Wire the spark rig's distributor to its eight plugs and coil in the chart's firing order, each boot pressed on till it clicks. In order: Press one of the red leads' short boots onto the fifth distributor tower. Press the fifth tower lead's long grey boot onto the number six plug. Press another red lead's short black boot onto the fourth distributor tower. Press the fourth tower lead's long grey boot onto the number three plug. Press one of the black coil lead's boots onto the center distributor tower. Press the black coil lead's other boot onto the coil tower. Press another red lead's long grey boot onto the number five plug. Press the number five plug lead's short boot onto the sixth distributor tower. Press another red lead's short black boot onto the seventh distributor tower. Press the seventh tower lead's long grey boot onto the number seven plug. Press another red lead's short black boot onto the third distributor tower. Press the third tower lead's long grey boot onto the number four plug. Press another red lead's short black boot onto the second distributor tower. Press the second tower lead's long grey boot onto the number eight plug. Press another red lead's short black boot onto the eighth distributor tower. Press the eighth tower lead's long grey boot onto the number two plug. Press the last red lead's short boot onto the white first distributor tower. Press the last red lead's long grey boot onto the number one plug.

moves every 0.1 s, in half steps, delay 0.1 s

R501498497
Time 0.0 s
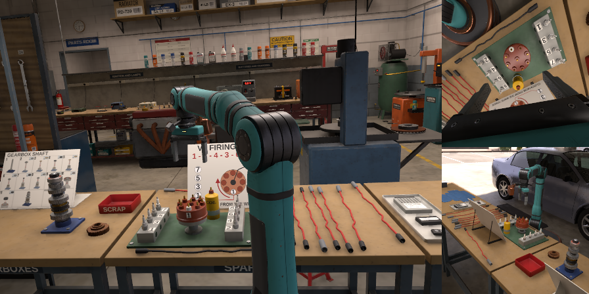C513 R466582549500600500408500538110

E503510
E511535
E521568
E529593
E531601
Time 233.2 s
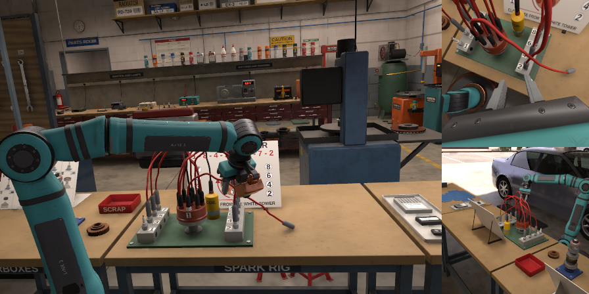C513 R503599511477586546587496550038

R571496516486460486500
R569498522485460483500
R569502528486460483500
R564506532487460482500
R563510535488460481500
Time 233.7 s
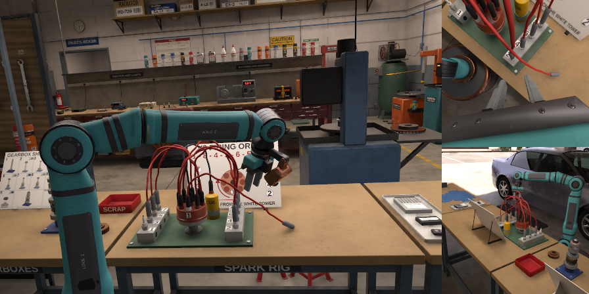C513 R520599515476593527566495575038

R559512541491460479500
R556514544492462477500
R552514546493462476500
R550516547495462476500
R550514547497460477500
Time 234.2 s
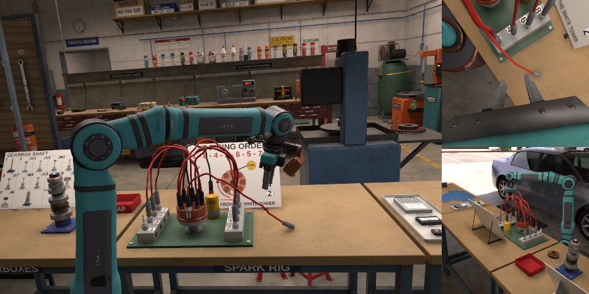C513 R534602524485598513538493592038

R548514547498462475500
R545510546502462475500
R543510544503462475500
R542512543505462475500
R541518541505464478500
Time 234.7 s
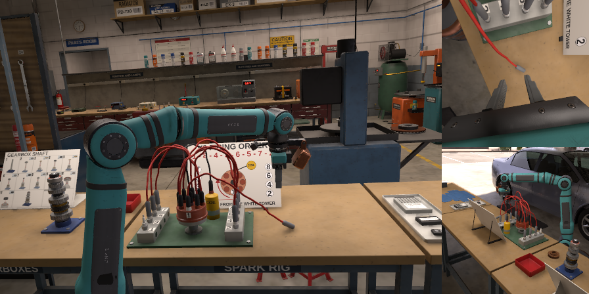C513 R545605535500599510507490599038

R534524536506468480500
R526532528507476484500
R514538518505484489500
R507536509
hold
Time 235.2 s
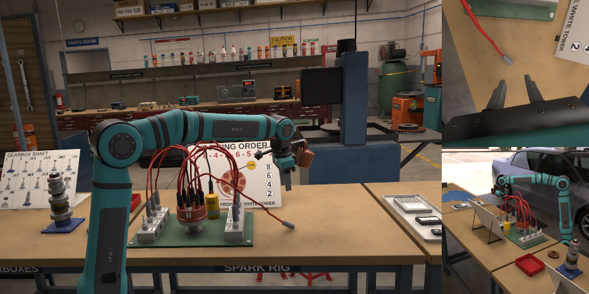C513 R553612543511598515482487598038

hold
R498498498
hold
hold
R496498499500498500500
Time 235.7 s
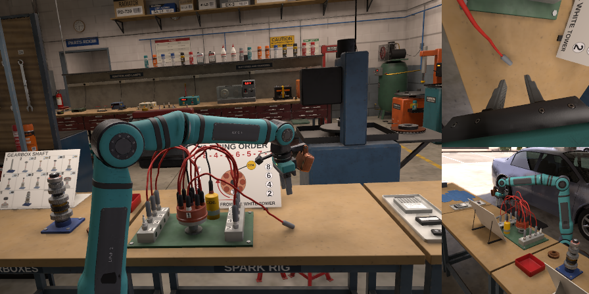C513 R554615543512598516481487597038

hold
R497500495501494496500
R495508493503488495500
R494530489504482491500
R493556488504480491500
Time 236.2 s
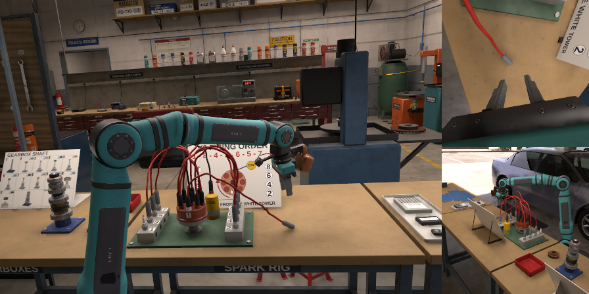C513 R553616543513598517476486596038

R493582488505482491500
R495594490504486493500
R496590492502490494500
R496580494501494496500
R497564497
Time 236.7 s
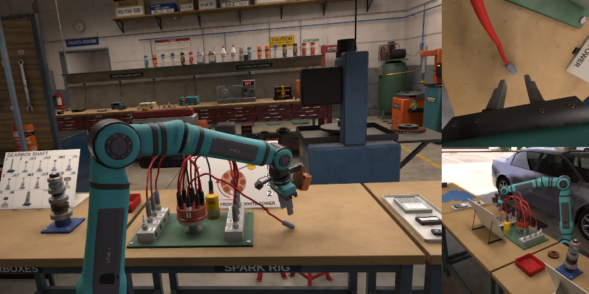C513 R553635541516596521464486592038

R497550497501498498500
R498538499
R498528499
R498516499
R498506499
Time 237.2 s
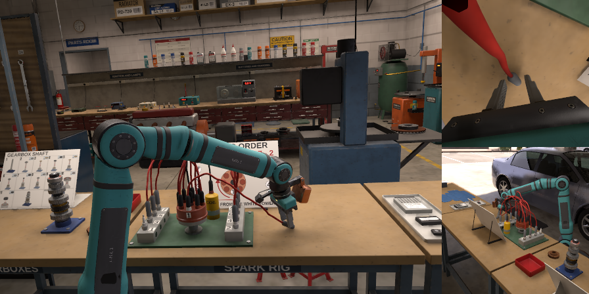C513 R553646541517596522462486592038

hold
R496496498500500500462
hold
R498496499
hold
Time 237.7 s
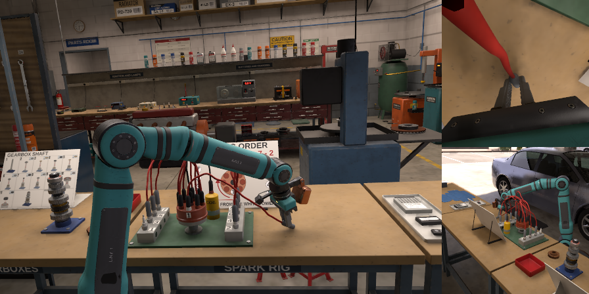C513 R552647541517596522462486592015

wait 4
R496496498
hold
hold
R496496498
hold
hold
R497476501500498500500
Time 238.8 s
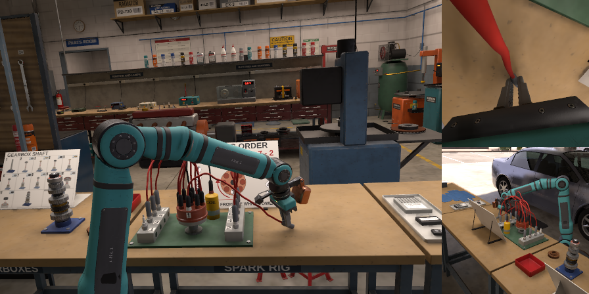C513 R552647540517596522462486592011

R494454504500496500500
R488428512497490501500
R482414523496482505500
R476400535492472508500
R468394544491464509500
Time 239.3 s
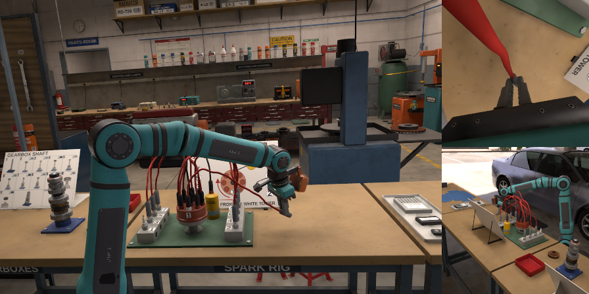C513 R550634543514597521455487589011

R463394548489458508500
R459396548489456507500
R457398548488456506500
R455396546488456505500
R452394543487456505500
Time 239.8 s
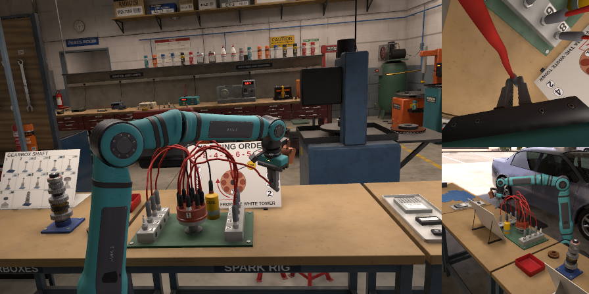C513 R542611554503599515429491570011

R448390541490456504500
R443390538490458503500
R439390538490458502500
R435392535488458500500
R428396535489456501500
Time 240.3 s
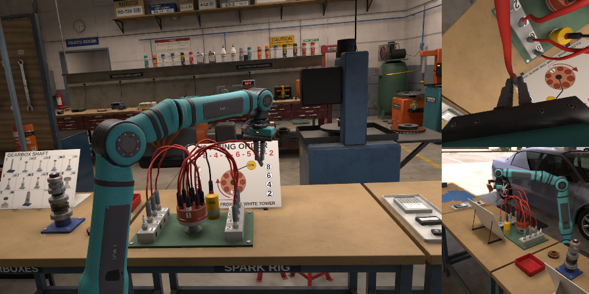C513 R530586563497600506410495543011

R421400535489456500500
R417406534489456500500
R410414533489458499500
R404422532489456498500
R397432532490456497500
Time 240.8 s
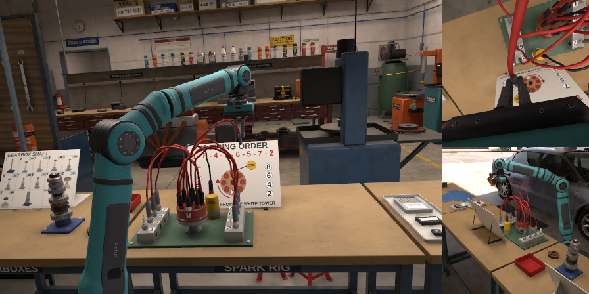C513 R512565571498600496401499510011

R394440529490456497500
R388450527490458498500
R386458525490458497500
R382466521490456497500
R378474517491456496500
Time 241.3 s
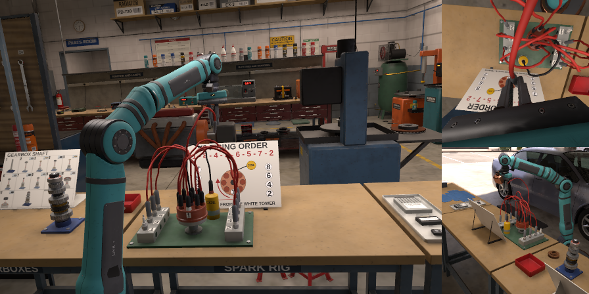C513 R488553578504599488403501476011

R376482512493456496500
R374490507493456495500
R374494498492456494500
R374498493492458493500
R375498484490458494500
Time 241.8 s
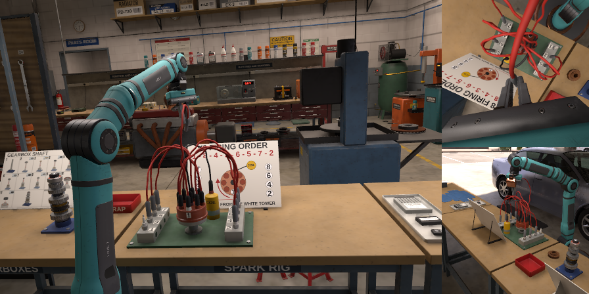C513 R459551580514598484418503443011

R376500476490458493500
R378500465491458492500
R381504456491458492500
R385506450491458492500
R390512444491458492500
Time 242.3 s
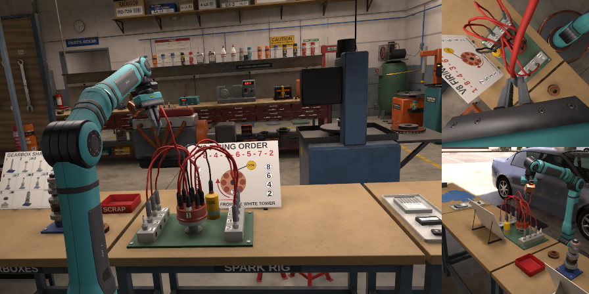C513 R431551574527595484441503419011

R397520437492458491500
R406530430494458490500
R417542422495458489500
R431554420495458487500
R446568419496458487500
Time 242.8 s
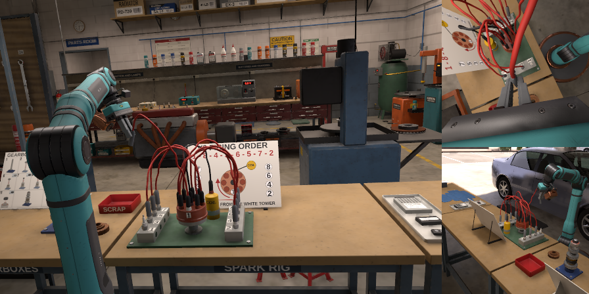C513 R409558559540591490472502404011

R461578421497458486500
R478588427497458486500
R492594434498458486500
R507598444499458486500
R521600454500458486500
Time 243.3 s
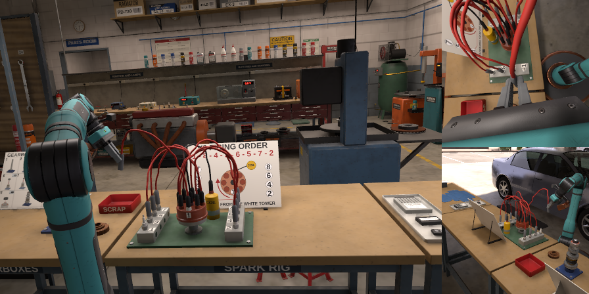C513 R403578543552585503505501400011

R533602465501458484500
R540602474504460484500
R543600481505462485500
R545594488506464487500
R540582495504472489500
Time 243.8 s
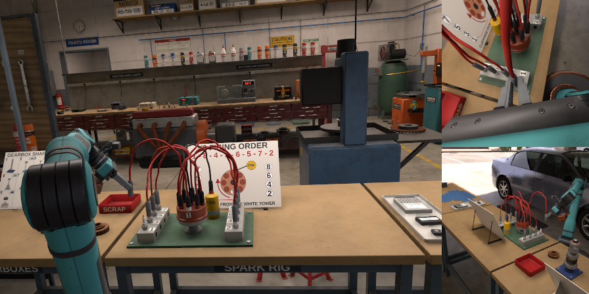C513 R411601537559578523536500407011

R533566499503478493500
R525550503503486495500
R519536503504492497500
R511520501
R504508500
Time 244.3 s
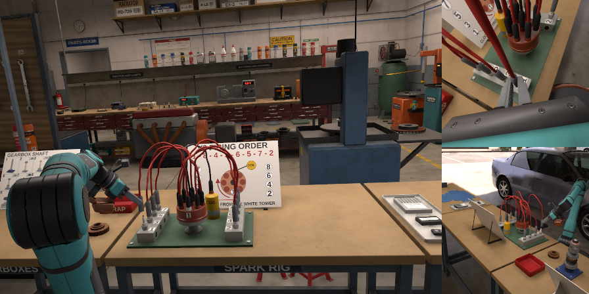C513 R418615537559574533549500413011

hold
hold
hold
hold
hold
R498506499499500502500
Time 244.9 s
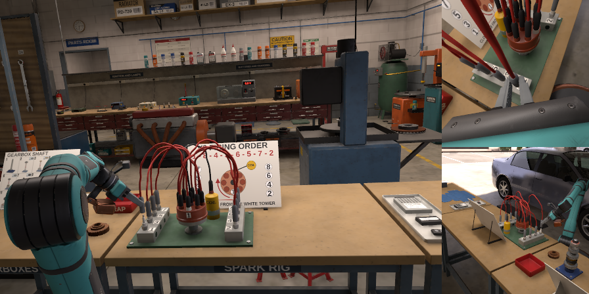C513 R419615537559574533549500413016

R497514498498500503500
R497524498
R499530497
R501536498
R501538498
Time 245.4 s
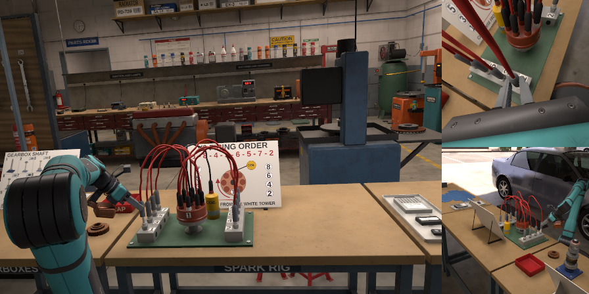C513 R418620537558575532549500413017

R498536499
R498532499
R498524499
R497516501
R497502501
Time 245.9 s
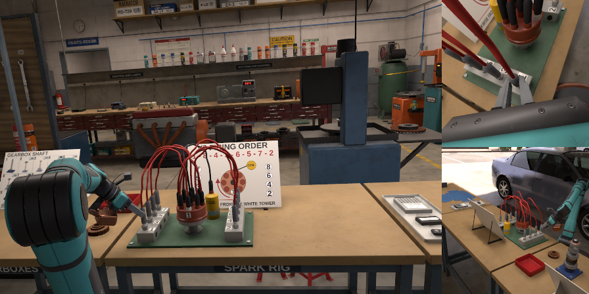C513 R419626537558574533549500413017

R497496501
R498494499
hold
hold
hold
R496494500500500500510
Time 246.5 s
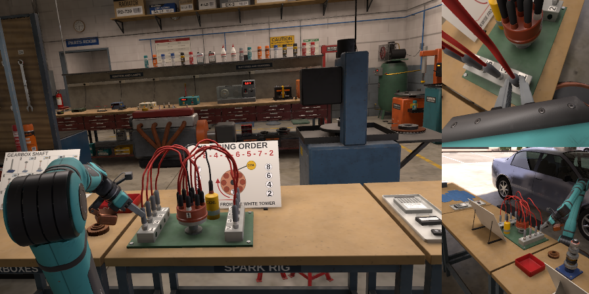C513 R419626537558575532549500413017

hold
hold
hold
R497496496
R492488493
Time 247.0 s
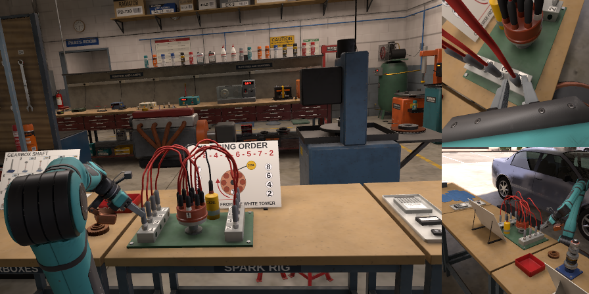C513 R418625537557575532549500413027

R483476490
R474464485
R468456480
R466452474500498500500
R475454467499496502533
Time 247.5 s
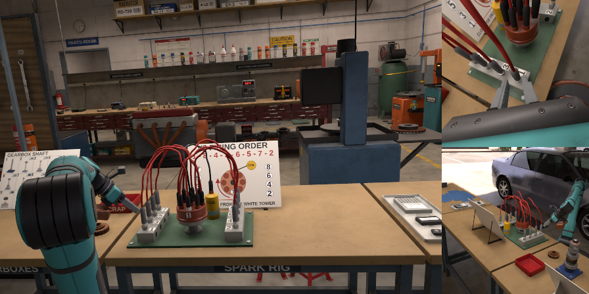C513 R413618534557575532549500413027

R498462451497488505500
R522468434496480507500
R534470420495474509500
R535472418493472507500
R530474423493474507500
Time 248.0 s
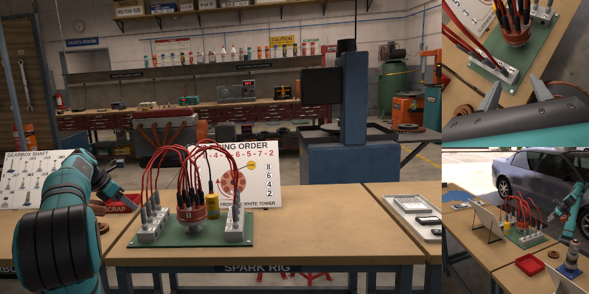C513 R416610521549579537560500420060

R526478434495480506500
R519480448496488505500
R512484460497494503500
R507490479
hold
